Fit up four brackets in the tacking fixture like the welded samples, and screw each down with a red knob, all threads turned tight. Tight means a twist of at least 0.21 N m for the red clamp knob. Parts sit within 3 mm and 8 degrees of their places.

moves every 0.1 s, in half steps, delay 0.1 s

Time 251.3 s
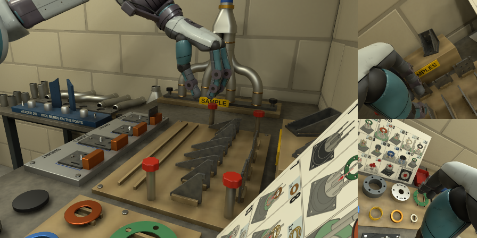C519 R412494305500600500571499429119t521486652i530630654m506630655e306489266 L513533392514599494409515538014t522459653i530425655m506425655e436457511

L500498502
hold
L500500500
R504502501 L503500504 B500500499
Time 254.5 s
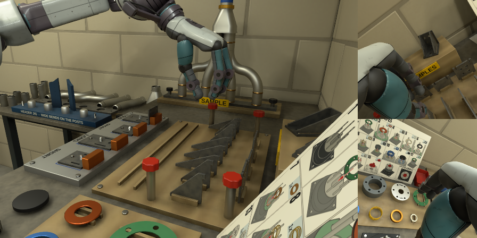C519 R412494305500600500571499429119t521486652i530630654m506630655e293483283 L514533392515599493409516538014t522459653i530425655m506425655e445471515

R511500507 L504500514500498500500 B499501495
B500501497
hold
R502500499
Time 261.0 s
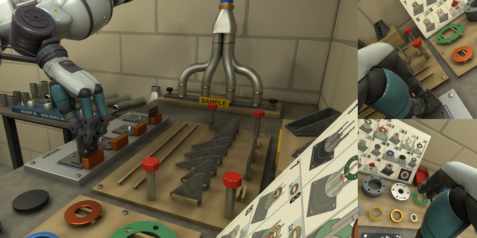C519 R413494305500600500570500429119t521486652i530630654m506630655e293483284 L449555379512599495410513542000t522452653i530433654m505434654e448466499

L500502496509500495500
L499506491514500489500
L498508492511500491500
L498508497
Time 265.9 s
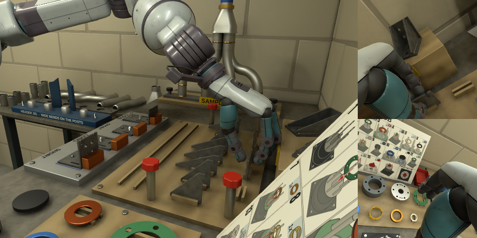C519 R412494305500600500570500429119t521486652i530630654m506630655e293483284 L536561371515599493409516539015t521460653i529424655m506425655e454477484

hold
hold
L500502500t500498501i500504500m500503500
Lt500496501i500506500m500505500
Lt500496500i500506500
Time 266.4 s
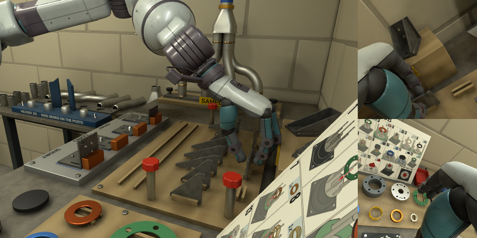C519 R412494305500600500570500429119t521486652i530630654m506630655e293483284 L536562371515599493409517539014t521460653i529425655m506426655e454477484

Lt500494500i500507500m500505500
Lt500494500i500506500m500505500
Lt500495500m500505500
Lt500495498i500505498m500501499
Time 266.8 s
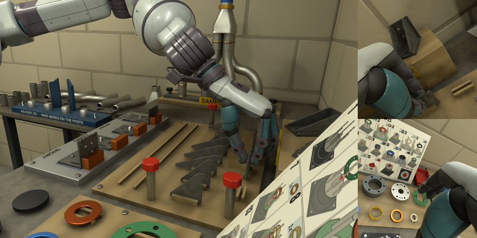C519 R412494305500600500570500429119t521486652i530630654m506630655e293483284 L536562371515599493409516539002t521454654i529433656m506432655e454477484

Lt501486494i500510495m500503497
Lt503477490i500515493m500506496
L500498500t503475490i499516493m500507496
L500484500
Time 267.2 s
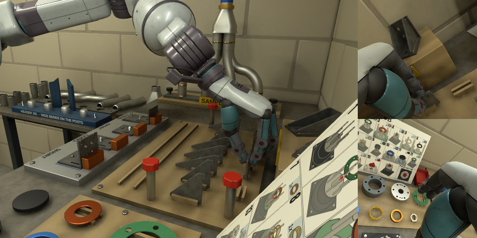C519 R412494305500600500570500429119t521486652i530630654m506630655e293483284 L536562371515599493409516539000t522453653i530434655m506433654e454477484

L500470500t503477491i499516493
L500458500
L500456500
L500470500
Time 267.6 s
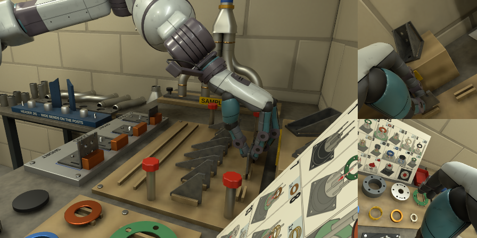C519 R412494305500600500570500429119t521486652i530630654m506630655e293483284 L536557371515599493409516539000t521452653i530434654m506433654e454475485

L500488500
hold
hold
L489478505
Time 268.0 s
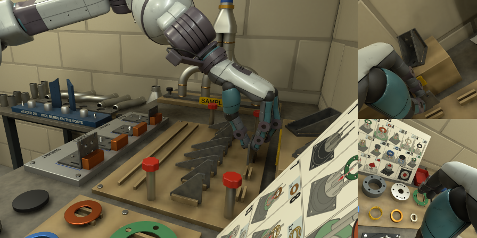C519 R412494305500600500570500429119t521486652i530630654m506630655e293483284 L536553371515599493409516539000t521453653i530434654m506433654e453473485

L472458512
L442458524
L414480536501498502500
L399494542
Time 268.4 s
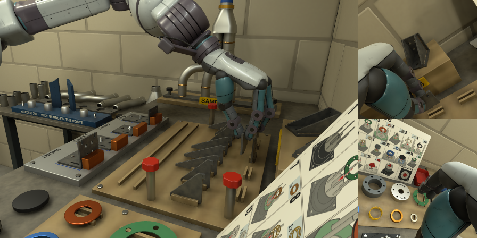C519 R412494305500600500570500429119t521486652i530630654m506630655e293483284 L531547373515599493409517539000t521453653i530434654m506433654e452471490

L399498542e485506572
L399498542500500504500
L399498542
L398496543
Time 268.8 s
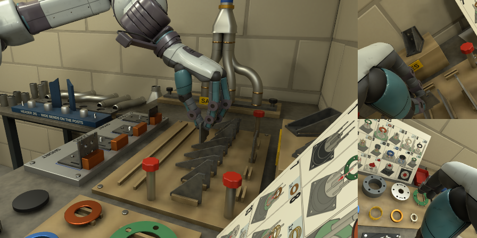C519 R412494305500600500570500429119t521486652i530630654m506630655e293483284 L510546382515599493409516538000t521453653i530434654m506433654e449471505

L397496542502498503500
L398496541503498505500
L398498541
L399500542e485524549
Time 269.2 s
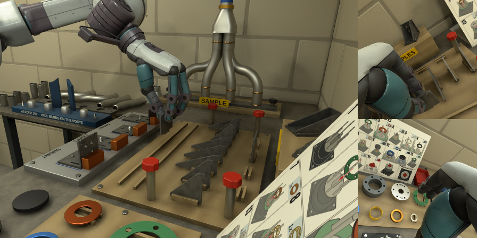C519 R412494305500600500570500429119t521486652i530630654m506630655e293483284 L489545390514599493408515537000t521453653i530434654m506433654e445473518

L399498542502500503500
L399502542
L405512539502500503500
L427538530
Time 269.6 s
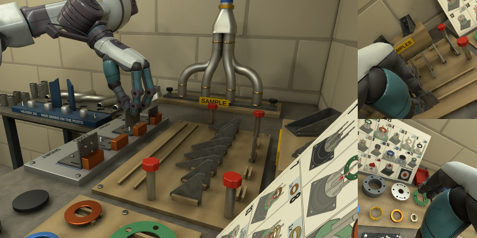C519 R412494305500600500570500429119t521486652i530630654m506630655e293483284 L469545399513599494408514537000t521453653i530434654m506433654e442478528

L457560517
L485564507
L503550498502500503500
L508526498
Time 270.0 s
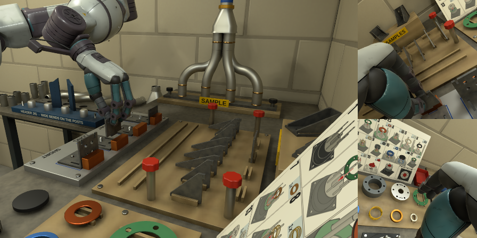C519 R412494305500600500570500429119t521486652i530630654m506630655e293483284 L458555403512599494408513537000t521453653i530434654m506433654e442482530

hold
L498500501
hold
L500500500502500499500
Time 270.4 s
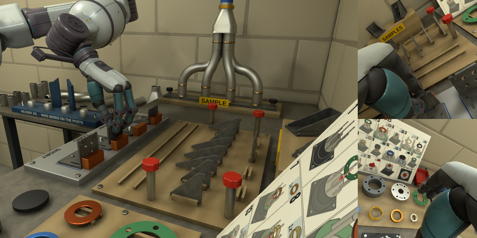C519 R412494305500600500570500429119t521486652i530630654m506630655e293483284 L459558403511599495408512537000t521453653i530434654m506433654e442482529

L500502496508498493500
L499506491513498487500
L497508490513500490500
L499508494e508492483
